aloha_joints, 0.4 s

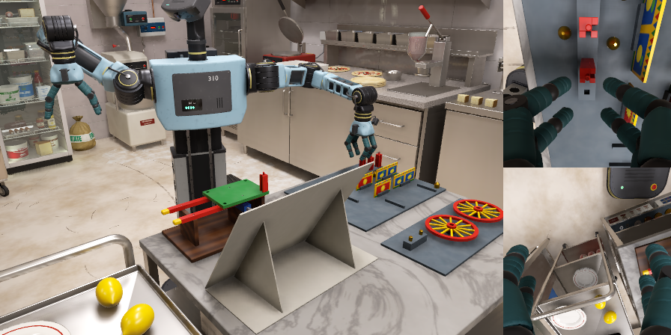R joints 44 132 -20 125 -48 97 104, 262 -394 365, 0 0 -100, 0 100 0, 112, tips 19 -66 131, 19 66 131, -19 66 131, -19 -66 131. L joints 99 130 -106 116 -99 84 9, 206 560 100, 0 0 -100, 92 38 0, 30, tips 18 23 131, 19 -23 131, -19 -23 131, -19 23 131. Torso joints 718. Base. Camera 1523 -227 645, -90 25 -37, 28 96 -2
[1.731, 2.271, -1.851, 2.019, -1.735, 1.473, 0.163, 0.27, 0.018, 0.023, 0.131, 0.019, -0.023, 0.131, -0.019, -0.023, 0.131, -0.019, 0.023, 0.131, 0.774, 2.301, -0.346, 2.179, -0.836, 1.690, 1.815, 1.00, 0.019, -0.066, 0.131, 0.019, 0.066, 0.131, -0.019, 0.066, 0.131, -0.019, -0.066, 0.131, 0.718, 0.000, 0.000, 0.000]

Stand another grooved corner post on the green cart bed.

[1.724, 2.249, -1.938, 1.992, -1.765, 1.385, 0.171, 0.27, 0.018, 0.023, 0.131, 0.019, -0.023, 0.131, -0.019, -0.022, 0.131, -0.019, 0.023, 0.131, 0.773, 2.300, -0.345, 2.179, -0.836, 1.690, 1.815, 1.00, 0.019, -0.066, 0.131, 0.019, 0.066, 0.131, -0.019, 0.066, 0.131, -0.019, -0.066, 0.131, 0.718, 0.000, 0.000, 0.000]
